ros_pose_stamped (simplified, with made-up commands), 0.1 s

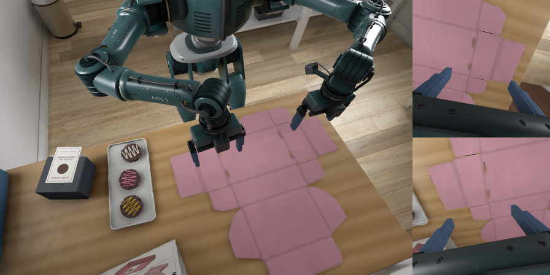R 540 -146 150, 12 5 -99, -6 100 4, 110. L 517 152 143, -1 -3 -100, 0 100 -3, 110. Base. Camera 796 -254 724, -48 14 -87, 29 96 -1
right_pose: {position: {x: 0.5397, y: -0.1457, z: 0.1497}, orientation: {x: -0.028, y: 0.997, z: 0.023, w: 0.062}}
right_gripper: {position: 0.1100}
left_pose: {position: {x: 0.5167, y: 0.1519, z: 0.1427}, orientation: {x: 0.000, y: -1.000, z: 0.016, w: 0.004}}
left_gripper: {position: 0.1100}
base: {forward: 0.0000, left: 0.0000, turn_left: 0.000}

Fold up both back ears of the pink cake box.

right_pose: {position: {x: 0.5283, y: -0.1525, z: 0.1448}, orientation: {x: -0.014, y: 1.000, z: 0.022, w: 0.012}}
left_pose: {position: {x: 0.5169, y: 0.1519, z: 0.1448}, orientation: {x: 0.000, y: -1.000, z: 0.016, w: 0.003}}
base: {forward: 0.0000, left: -0.0001, turn_left: 0.000}
